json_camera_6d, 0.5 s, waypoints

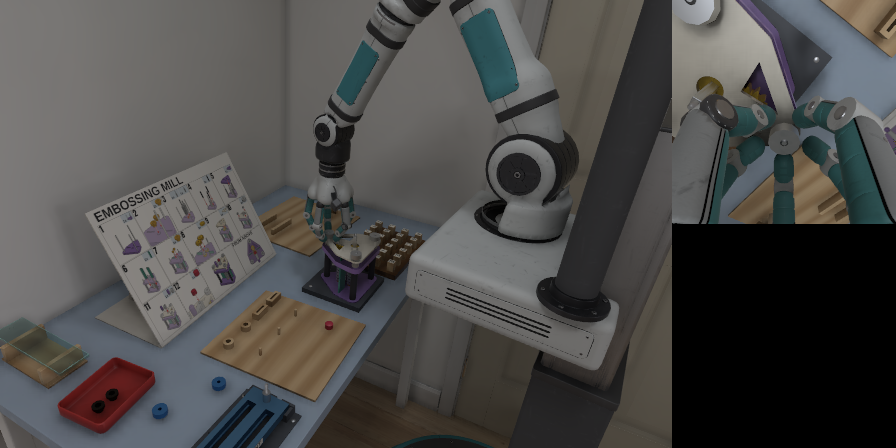R -16 19 1136, -5 88 46, -68 -37 64, 34, tips 0 -25 146, 24 -8 147, 14 20 147, -15 20 147, -24 -8 146. Base. Camera 686, 5 -88 -46
{"arm": {"position": [-0.016, 0.019, 1.136], "rotation": [-0.735, 0.285, -0.615, -0.676, -0.370, 0.637], "gripper": 0.034, "thumb": [0.000, -0.025, 0.146], "index": [0.024, -0.008, 0.147], "middle": [0.014, 0.020, 0.147], "ring": [-0.015, 0.020, 0.147], "little": [-0.024, -0.008, 0.146]}, "base": [0.000, 0.000, 0.000]}

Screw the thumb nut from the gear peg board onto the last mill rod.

{"arm": {"position": [-0.016, 0.018, 1.136], "rotation": [0.230, 0.465, -0.855, -0.972, 0.067, -0.225], "gripper": 0.034, "thumb": [0.000, -0.025, 0.146], "index": [0.024, -0.008, 0.147], "middle": [0.014, 0.020, 0.147], "ring": [-0.015, 0.019, 0.147], "little": [-0.024, -0.008, 0.146]}, "base": [0.000, 0.000, 0.000]}
